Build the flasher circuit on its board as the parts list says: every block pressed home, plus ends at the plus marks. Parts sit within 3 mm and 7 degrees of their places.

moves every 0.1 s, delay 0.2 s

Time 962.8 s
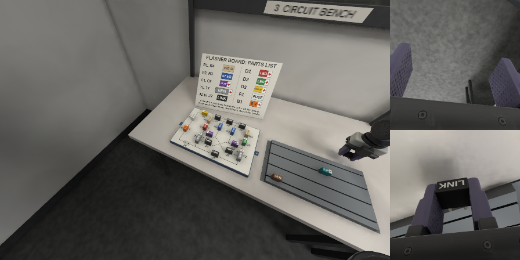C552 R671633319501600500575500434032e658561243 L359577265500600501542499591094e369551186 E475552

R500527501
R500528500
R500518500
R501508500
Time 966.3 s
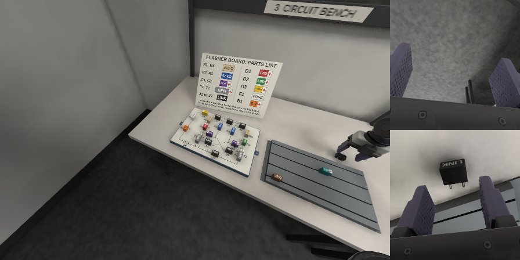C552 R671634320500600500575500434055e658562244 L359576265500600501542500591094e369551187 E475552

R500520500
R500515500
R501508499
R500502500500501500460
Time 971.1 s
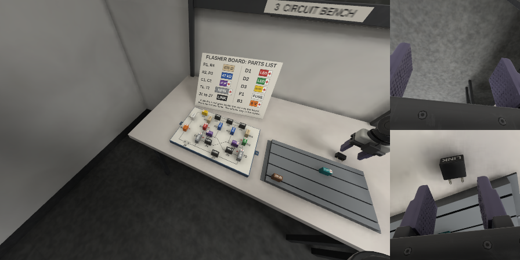C552 R671630320501600500575500434055e658560242 L359576265500600501542500591094e369551187 E475552

R500505500
R500501500
hold
R500500500500500500492
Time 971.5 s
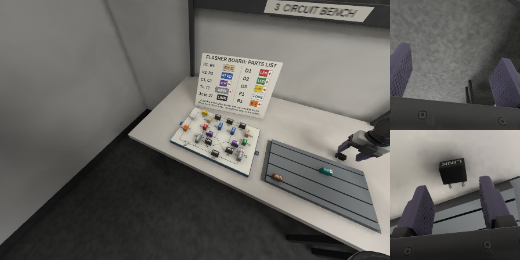C552 R671632320500600500575500434055e658561243 L359576265500600501542500591094e369551187 E475552

R500504500
R500510501
R500517501
R500521500
R500520500
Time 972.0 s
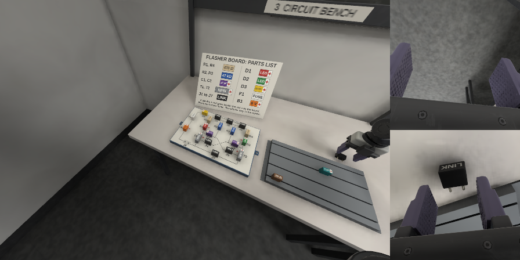C552 R671635320500600500575500434047e658561244 L359576265500600501542500591094e369551187 E475552

R500516500
R500509500
R500504500500500500460
R500501500500500500460
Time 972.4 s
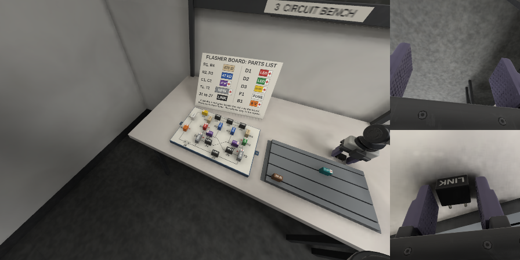C552 R671643320500600500575500434047e658563247 L359576265500600501542500591094e369551187 E475552

R500500500500500500460
hold
hold
R500500500500500500462
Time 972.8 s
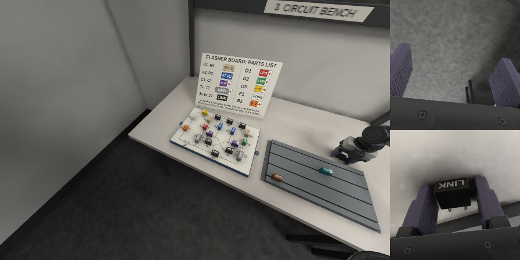C552 R671643320500600500575500434038e658563247 L359576265500600501542500591094e369551187 E475552

hold
hold
R500499500
R500495499
R500490499
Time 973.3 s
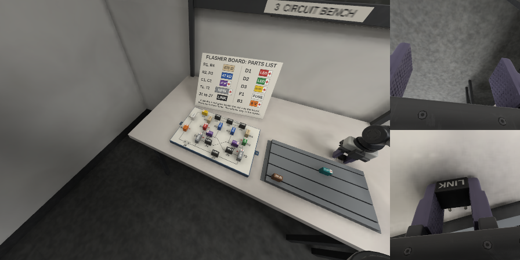C552 R671643320500600500575500434032e658563247 L359576265500600501542500591094e369551187 E475552

R500479499
R500469500
R500471500
R500483500
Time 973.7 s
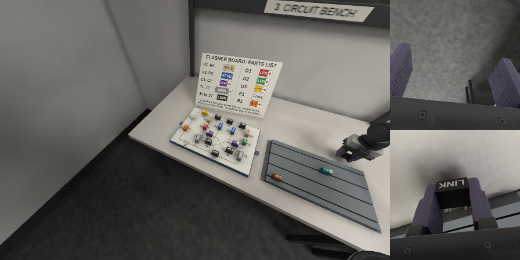C552 R671635319501600500575500434032e658561244 L359576265500600501542500591094e369551187 E475552

R500505500
R500525501
R500529501
R500520500
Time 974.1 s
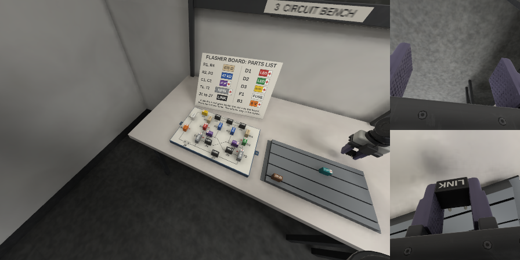C552 R671635320500600500575500434032e658561244 L359576265500600501542500591094e369551187 E475552

R500510500
hold
hold
hold
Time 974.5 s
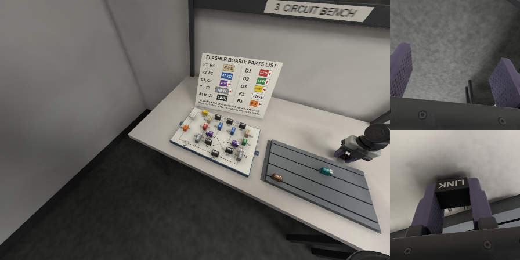C552 R671641320500600500575500434032e658562246 L359576265500600501542500591094e369551187 E475552

R500500500
R500503500
R500505500
R500505500
R500504500
hold
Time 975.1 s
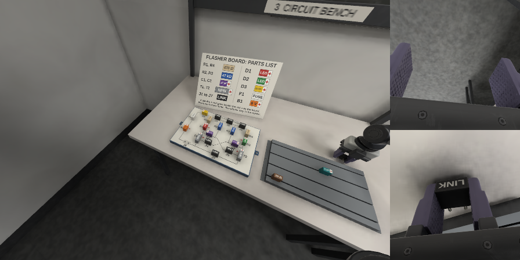C552 R671643320500600500575500434032e658562247 L359576265500600501542500591094e369551187 E475552

R500501500
hold
hold
R500500500500500500510
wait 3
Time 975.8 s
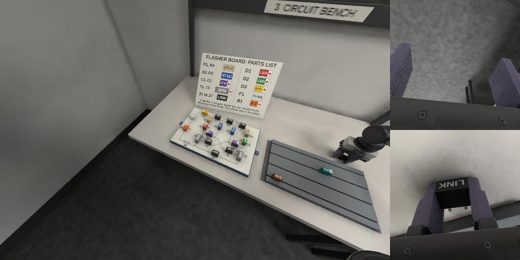C552 R671643320500600500575500434032e658563247 L359576265500600501542500591094e369551187 E475552

R500499500
R500493500
R500485500e501499493
R500472500e502498491
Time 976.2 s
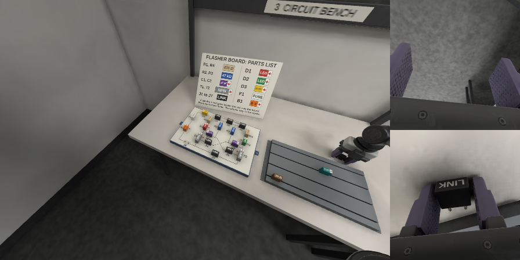C552 R671643320500600500575500434042e658562246 L359576265500600501542500591094e369551187 E475552

R500464500500500500513
R500472500
L500501500
R500503500
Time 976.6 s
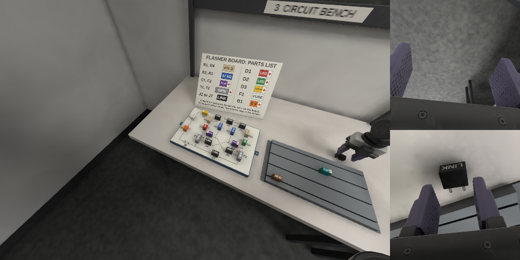C552 R671632320500600500575500434042e659561242 L359577265500600501542499591094e369551187 E475552

R500510499
R500508500
R500503500
hold
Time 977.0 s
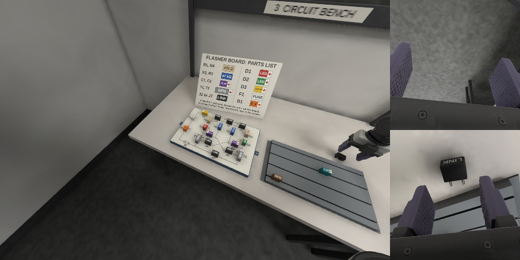C552 R671633319500600500575500434055e658561243 L359577265500600501542500591094e369551186 E475552

hold
R500505500500500500492
R500512500
R500518500
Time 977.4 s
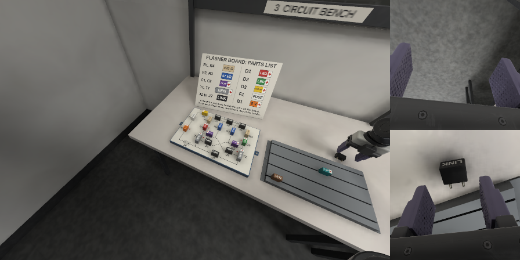C552 R671633320500600500575500434055e658561243 L359577265500600501542500591094e369551186 E475552

R500522500
R500520500
R500515500
R500507499
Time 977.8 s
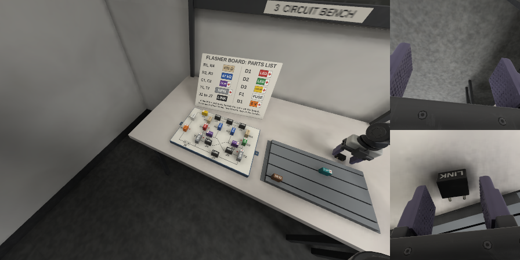C552 R671642320500600500575500434055e658563246 L359577265500600501542500591094e369551186 E475552

R500502500500501500460
R500500500500501500460
R500500500500500500462
hold
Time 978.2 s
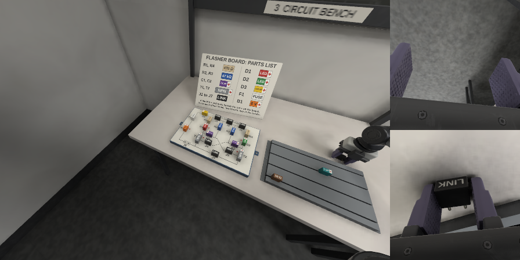C552 R671644320500600500575500433033e658564246 L359577265500600501542500591094e369551187 E475552

hold
R500495499
R500488499
R500476499
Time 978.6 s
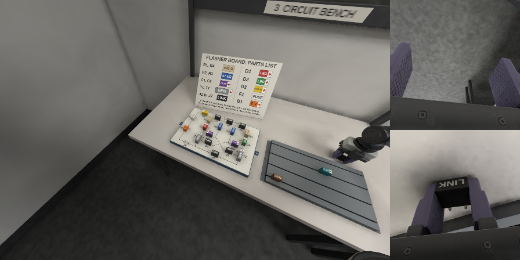C552 R671643319500600500575500434032e658563246 L359577265500600501542500591094e369551186 E475552

R500469500
R500473501
R500487501
R500509501
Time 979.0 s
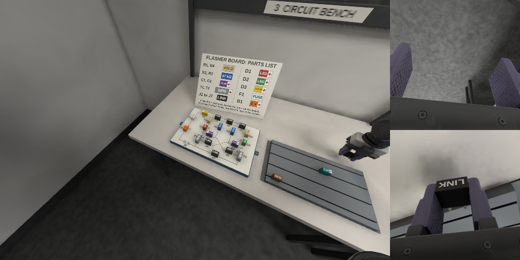C552 R671632319500600500575500434032e658561243 L359577265500600501542500591094e369551187 E475552

R500526500
R500527500
R500518500
R500509500
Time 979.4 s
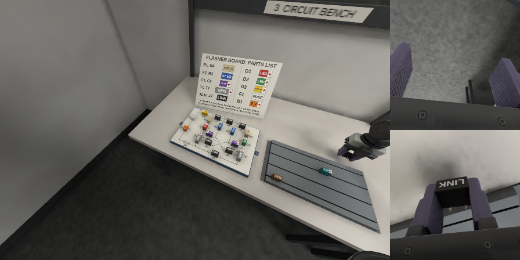C552 R671639319500600500575500434032e658562245 L359577265500600501542500591094e369551187 E475552

hold
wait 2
R500501501
R501503501
R500504501
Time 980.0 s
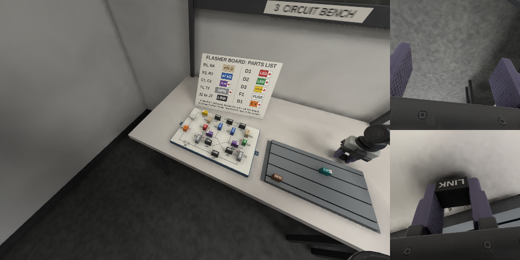C552 R671642319500600500575500434032e658563246 L359577265500600501542500591094e369551187 E475552

R500504501
R500504500
R500502500
hold
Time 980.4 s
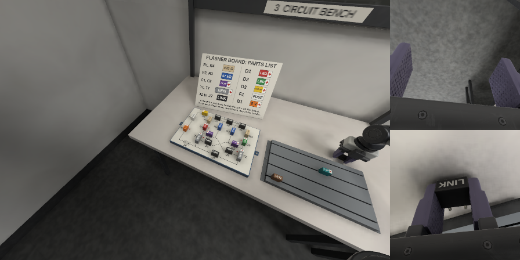C552 R671643320500600500575500434032e658563247 L359577265500600501542500591094e369551186 E475552

hold
hold
R500500500500500500510
hold
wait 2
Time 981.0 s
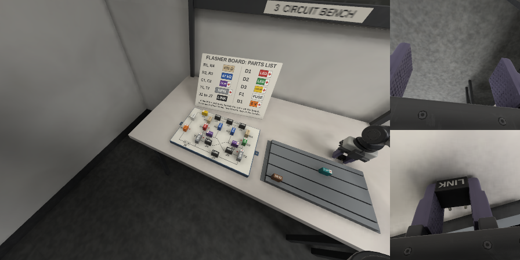C552 R671644320500600500575500434032e658563247 L359577265500600501542500591094e369551187 E475552

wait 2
R500497500
R500491500
R500480500e501498490
R500467500e502498489
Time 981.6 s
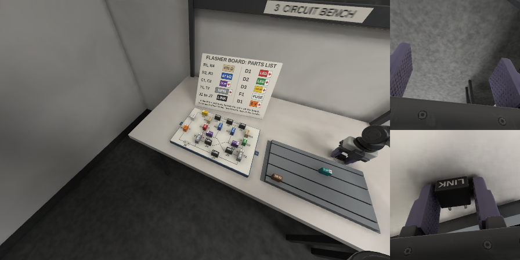C552 R671643320500600500575500434042e658563246 L359577265500600501542500591094e369551187 E475552

R500466499500500500513e501494488
R500479499e500494494
R500496499e500499498
R499507500
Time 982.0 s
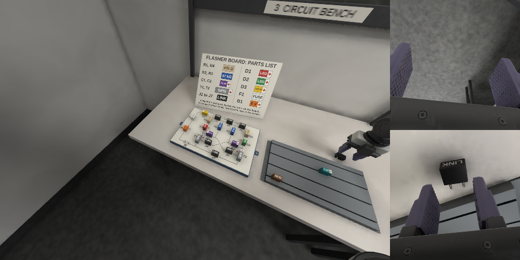C552 R671631320500600500575500434042e658561242 L359577265500600501542499591094e369551187 E475552

R499510500
hold
R501501500
hold
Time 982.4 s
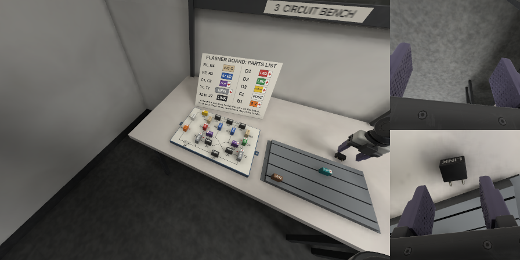C552 R671633320500600500575500434055e659561243 L359577265500600501542500591094e369551187 E475552

hold
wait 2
R500506501500500500492
R500512501
R500518501
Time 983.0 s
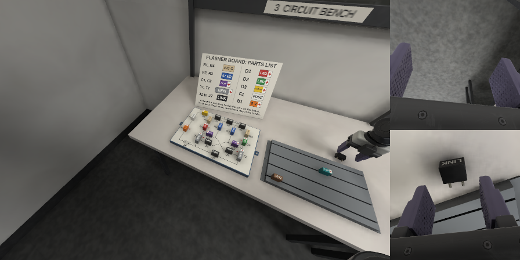C552 R671633320500600500575500434055e658562243 L359577265500600501542500591094e369551187 E475552

R500522500
R500520500
R500515500
R501508500
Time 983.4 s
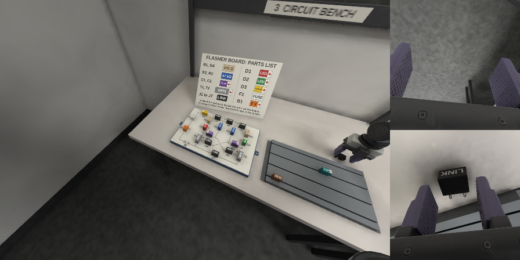C552 R671641320500600500575500434047e658563246 L359577265500600501542500591094e369551186 E475552

R500503500500500500460
R500500500500500500460
R500500500500500500462
hold
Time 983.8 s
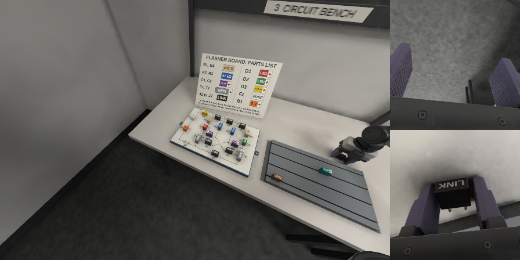C552 R671644320500600500575500434034e658564247 L359577265500600501542500591094e369551187 E475552

R500499500
R499494499
R499488498
R500477499
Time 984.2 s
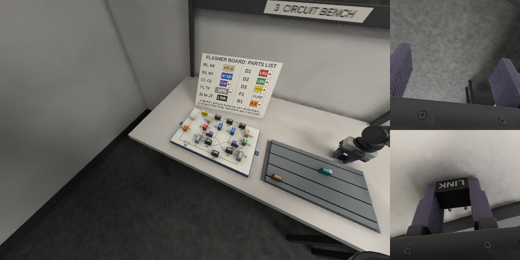C552 R671643320500600500575500434032e658563246 L359577265500600501542500591094e369551187 E475552

R500468500
R500472500
R500487500
R500510500
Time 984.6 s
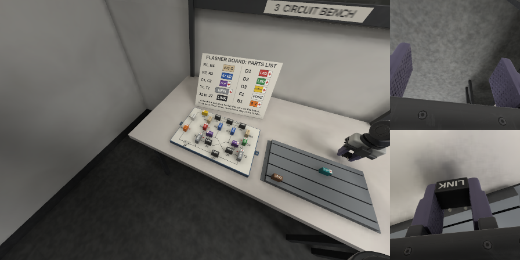C552 R671635319500600500575500434032e658561243 L359577265500600501542500591094e369551187 E475552

R500527500
R500527500
R500518500
R500508500
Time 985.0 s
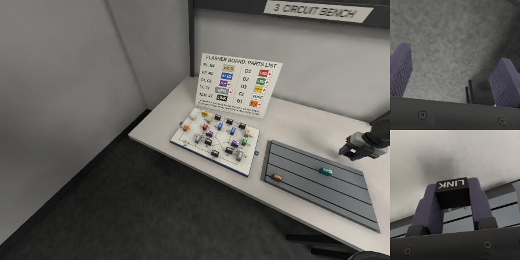C552 R671638319500600500575500434032e658562245 L359577265500600501542500591094e369551187 E475552

hold
hold
R501500500
R501502501
R500505501
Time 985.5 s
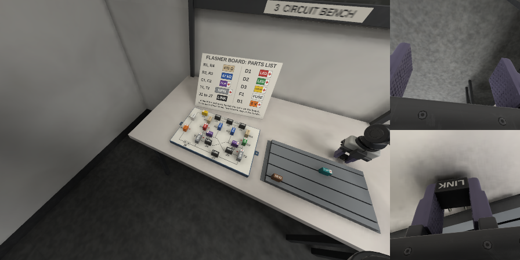C552 R671641319500600500575500434032e658563246 L359577265500600501542500591094e369551187 E475552

R500506501
R500505500
R500503500
hold
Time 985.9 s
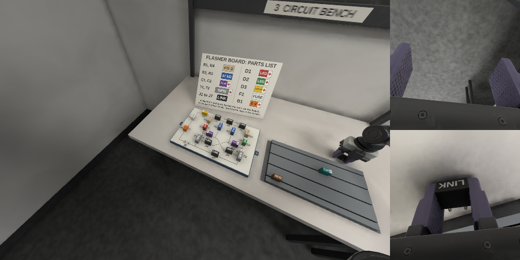C552 R671643320500600500575500434032e658563246 L359577265500600501542500591094e369551187 E475552

hold
R500500500500500500510
hold
hold
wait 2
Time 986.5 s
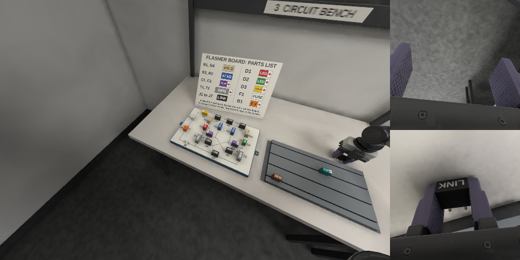C552 R671644320500600500575500434036e658563247 L359577265500600501542500591094e369551186 E475552

hold
R500499500
R500494500
R500486500
R500473500e501496489
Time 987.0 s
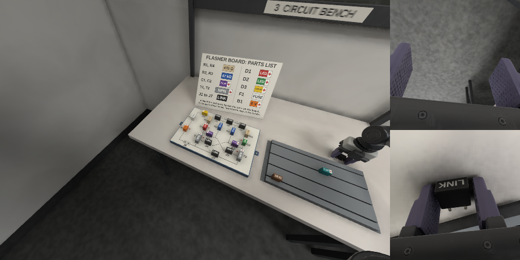C552 R671643320500600500575500434042e658563246 L359577265500600501542500591094e369551187 E475552

R500464500500500500513e502497489
R500471500
R499486500
R499502499
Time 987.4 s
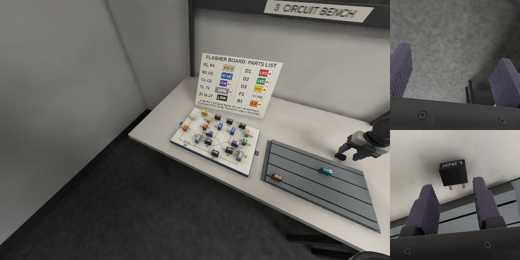C552 R671632320500600500575500434042e658562243 L359576265500600501542499591094e369551187 E475552

R500509499
R500509500
hold
hold
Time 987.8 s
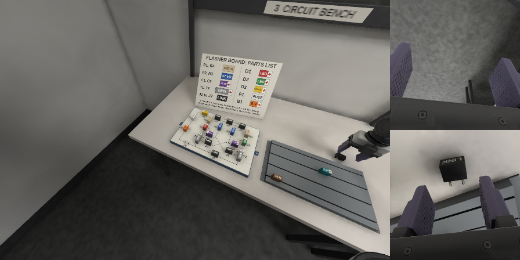C552 R671633319500600500575500434055e659562242 L359577265500600501542500591094e369551186 E475552

hold
R501505500500500500492
R502511500
R501518500
R500522500
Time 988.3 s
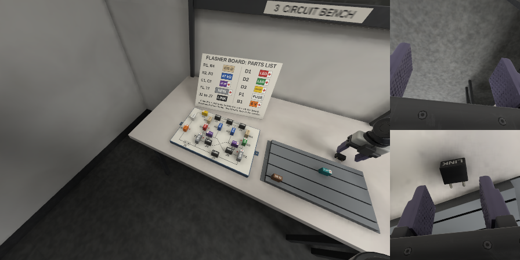C552 R671634320500600500575500434055e659562243 L359577265500600501542500591094e369551186 E475552

R500520500
R500515500
R500508500
R500503500500500499460
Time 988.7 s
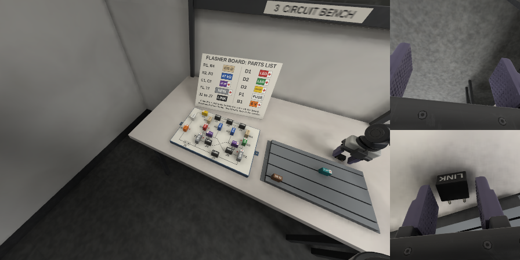C552 R672643320500600500575500434047e658564246 L359577265500600501542500591094e369551186 E475552

R500500500500500499460
R500499500500500500462
hold
R500499500
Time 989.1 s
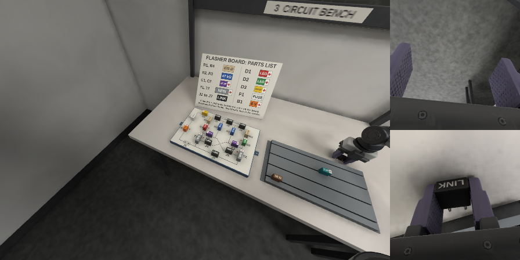C552 R672644320501600500575499434033e658564246 L359577265500600501542500591094e369551186 E475552

R499495500
R498488499
R499477499
R500469499
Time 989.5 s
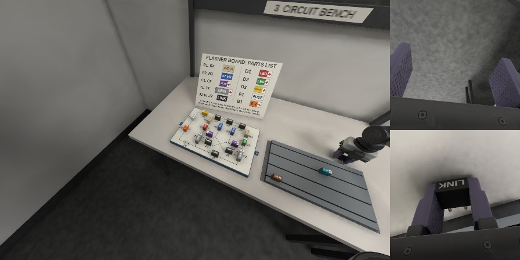C552 R671642320501600500575500434032e658563245 L359577265500600501542500591094e369551186 E475552

R500473500
R500486501
R500509501
R500527501
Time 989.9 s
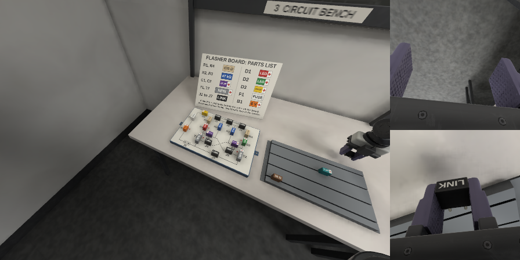C552 R671632319501600500575500434032e658561242 L359577265500600501542499591094e369551186 E475552

R500528500
R500518500
R500508500
hold
